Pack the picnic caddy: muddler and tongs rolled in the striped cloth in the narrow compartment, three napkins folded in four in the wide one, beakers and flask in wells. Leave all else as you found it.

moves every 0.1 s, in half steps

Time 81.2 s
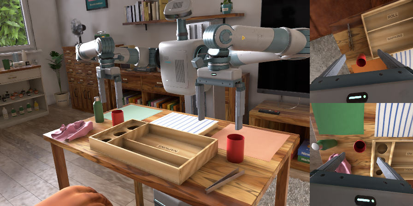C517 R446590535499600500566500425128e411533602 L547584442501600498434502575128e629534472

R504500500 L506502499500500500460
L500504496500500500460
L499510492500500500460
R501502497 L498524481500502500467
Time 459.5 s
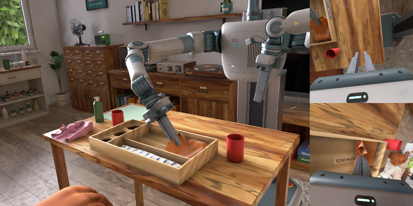C517 R516615471547579461560439449002e478539579 L595579485487598512564500577020e682503446

R501500502500500500514
hold
hold
hold
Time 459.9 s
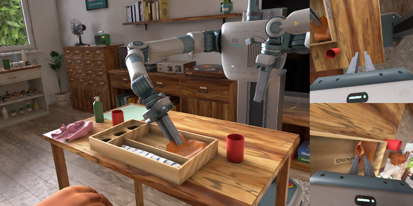C517 R516615471547579461560439449016e478538579 L595579485487598512564500577020e682503446

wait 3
R498500504
R497498505
R490492510
R484486516
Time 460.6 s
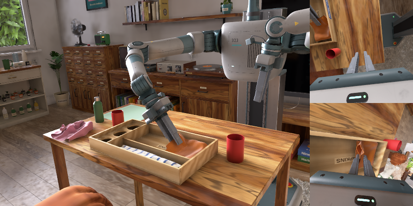C517 R516615472547579461560439449016e478538580 L595579485487598512564500577020e682503446

R477478522
R472474526
R471466531503500503500
R474460534506500508500
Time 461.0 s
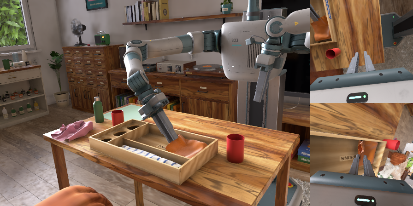C517 R512611475546579461560439449016e476536584 L595579485487598512564500577020e682503446

R482448538511500514500
R489438540517500520500e503406503
R497430544522500526500e511390494
R500428544524500529500e520382483
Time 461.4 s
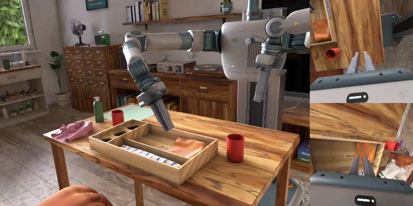C517 R509601481538586467566449444016e476524586 L594579485487598512564500577020e682502446

R503434541524500529500e525394480
R501444536522498523500e526410481
R502460527517498517500e521436485
R501474517
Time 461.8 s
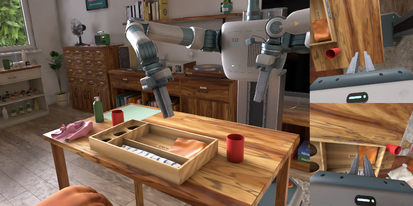C517 R509591487526594478572467439016e479509584 L595579485487598512564500577020e682503446

R502488509505500506500
R501496504
hold
hold
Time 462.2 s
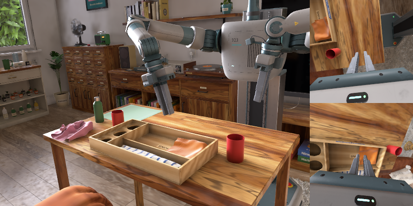C517 R510589488523595481573470439016e480506583 L595579485487598512564500577020e682503446

hold
R499502506500502500538 L498502504497500500534
R499500511502504499500 L494502508
R496500524504512499500 L484504516
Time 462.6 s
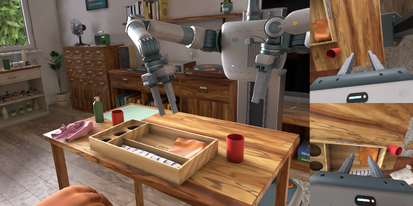C517 R509589489523595481572470437054e480506583 L594579485487599511564500577054e681502446

R493498539507518499500 L474506522499500498500
R492498553510526500500 L463508531497500497500
R490498566512532498500 L454510535e421474505
R487496573513536500500 L449510539496500495500
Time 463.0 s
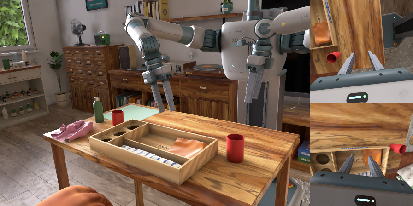C517 R508589497521596483562473426054e479503589 L588580490488599510564500576054e672500445

R487496575513538500500 L448510541
R488496577514538501500e497462549 L446510542496500495500
R488498577514540501500e500460550 L446510542
R488496577514540501500 L445510540497500497500
